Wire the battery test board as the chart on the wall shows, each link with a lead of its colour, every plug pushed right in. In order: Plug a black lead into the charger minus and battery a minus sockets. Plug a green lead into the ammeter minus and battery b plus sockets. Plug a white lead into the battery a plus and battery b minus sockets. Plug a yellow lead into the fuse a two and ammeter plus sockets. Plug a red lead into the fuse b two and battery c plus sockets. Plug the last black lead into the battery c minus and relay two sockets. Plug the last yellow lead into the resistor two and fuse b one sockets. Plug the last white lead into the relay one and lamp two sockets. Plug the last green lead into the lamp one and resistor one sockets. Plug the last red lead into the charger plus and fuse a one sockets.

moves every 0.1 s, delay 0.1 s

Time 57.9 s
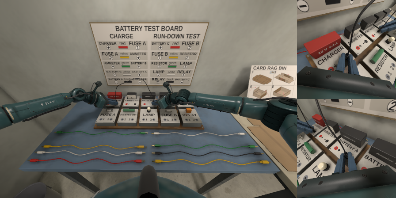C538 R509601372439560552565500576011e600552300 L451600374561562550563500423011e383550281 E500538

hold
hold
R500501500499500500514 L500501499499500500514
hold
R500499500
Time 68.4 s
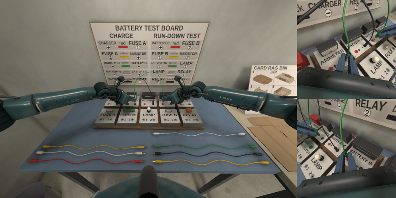C538 R524594372442564550565500576011e609546293 L481594373554564554570501428010e395548293 E500538

R501506498500500502500 L499503501499500498500
R501507499500500502500 L499505501
R500507500 L500507500
R500510500 L500510499
R500513499 L500513499
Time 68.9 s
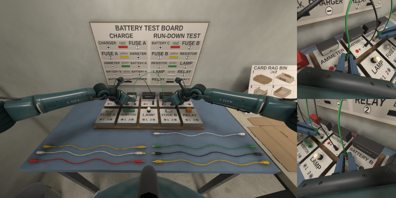C538 R525596371440563550565501576011e609548293 L480596373555564553570499428010e395549293 E500538

R500515499 L500515500
R500518499 L500518500
R500519499 L500520500
R500521499 L499523499
R500520499 L499523499
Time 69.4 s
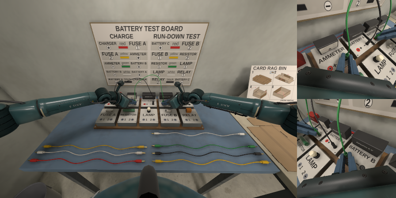C538 R524601372440561551565501576011e609551293 L480600374557561555570500428011e395552294 E500538

R501518499 L499517499
R501511499 L499510500
R501503499 L499502500
R501501499 L499501500
hold
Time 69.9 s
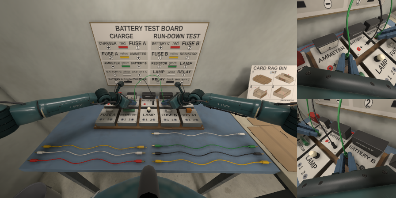C538 R524601372439561551565501576011e609551293 L480600373556562554570499428011e395552293 E500538

hold
R500500500500500500500
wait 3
R500500500500500500514 L499500500499500500514
R500501499 L499500499
R500501499499500499500
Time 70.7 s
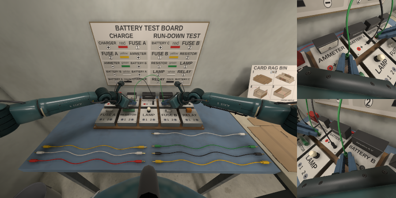C538 R524601372440562550565501576012e609551293 L480601373556564553570499428012e395552293 E500538

hold
hold
hold
R501499499 L500499500
R502497498 L499498499
R504495497 L497495497
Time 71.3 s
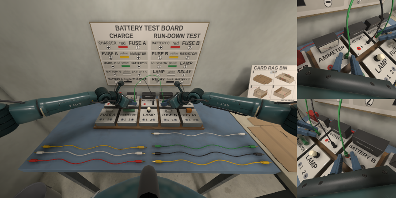C538 R525601371440563550565501576025e609551293 L480600373556564553570498428025e395551293 E500538

R507491495 L494491494500500501500
R511487493499500499500 L493486492500501502500
R517481491498499496500 L493482490499502504500
R523478489497497493500 L495478489499504507500
R529474488496496489500 L497475488498506511500
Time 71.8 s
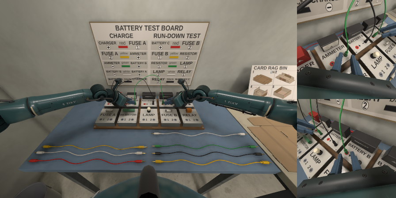C538 R530595368442565549565500576025e613548289 L477595370555566552569500427025e392548291 E500538

R534476486495495487500 L501476487497508514500
R539478485494494485500 L505479486496509516500
R542485483494494484500 L508485484496510517500
R544491482494494484500 L511491482496510517500
R545496480493494484500 L514497481496509516500
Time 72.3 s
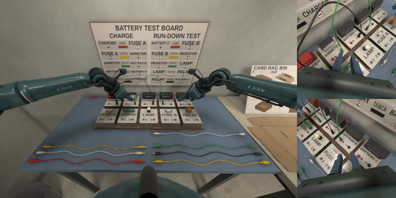C538 R550584359458583537555491583025e621538280 L479583361541582540554513417025e396536295 E500538

R545499480493494484500 L516499480497509516500
R545500479494494484500 L516500480497509516500
R546501479494494484500e509492485 L517500480497509516500e528481514
R545500479494495484500e508492486 L518501480496509516500e531482514
R544500479494495484500e507496487 L519500480496510516500
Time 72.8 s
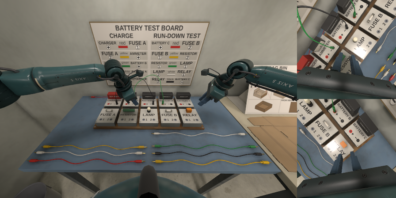C538 R572583350478594525544487589025e625535274 L486583351522593530536521409025e406529301 E500538

R543500479494494484500e506497488 L519500480496510516500
R542500480493494484500 L520500480497509516500
R541500479493494484500 L521500480497509517500
R541500479494494484500 L521500480497510517500
R541500479494494484500 L522500480496510516500
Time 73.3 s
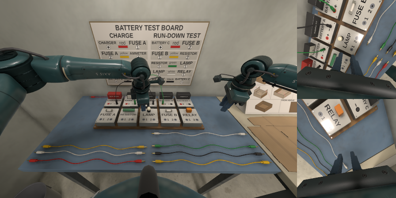C538 R595583339504599513531486594025e629533267 L497583341498597522513522403025e425522307 E500538

R539501479494495484500 L523501480496509516500
R536504481494495484500 L521503482497509516500
R533509483494494484500 L519508483497509516500
R527515486494494484500 L515515486496509516500
R520522490494494484500 L511523490496509516500
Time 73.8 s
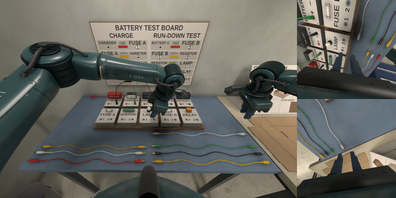C538 R614585328532595505517489598025e632534260 L508584331472594519490517402025e449520309 E500538

R515528492494495484500 L507528493497509516500
R512530494494495485500e497503509 L505530495497509515500
R510529496495495487500 L505529495497509513500
R508525497496495489500 L505526496498507512500
R505520497497496491500 L504521497499505509500
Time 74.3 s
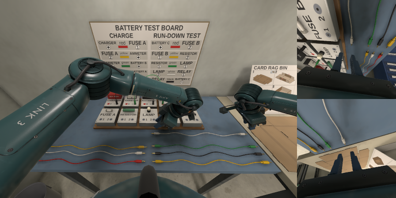C538 R623598324556583500505497600025e631537263 L512598327450584519471505404025e468529307 E500538

R503514498498498494500 L502514498499504506500
R502508499498499496500 L501508499499503504500
R501503500
hold
hold
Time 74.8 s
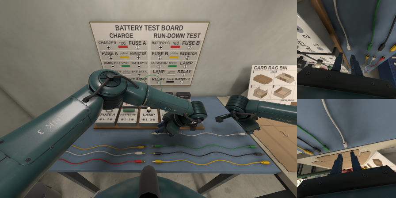C538 R625605323564576499501501600025e629539266 L513605326442579521465499406025e475534305 E500538

R499503500 L500503500
R498506500 L499506500
R496511501501500500500 L499511499
R495514501 L499513499
R496515501 L500514499
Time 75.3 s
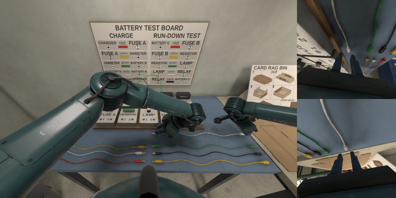C538 R623608324564577499501500600025e629540267 L513608326442579522465500406025e475535305 E500538

R498513500 L500513500
R499510500 L500510500
R500506500 L500506500
R500503500 L500503500
hold
